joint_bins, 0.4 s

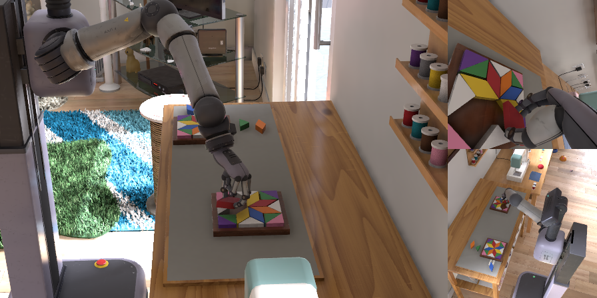R joints 118 3 -50 88 69 -22 -39, 484 -493 63, -17 -7 -98, 70 -71 -7, 25, tips 12 19 105, 20 56 106, 5 57 105, -8 35 50. Torso joints 715. Base. Camera 405 -1820 839, 4 90 -44, 100 -5 -1

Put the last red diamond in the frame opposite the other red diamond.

120 128 128 122 128 128 137 32 128 128 128 128 128 128 128 128 128 128 128 128 128 128 128 128
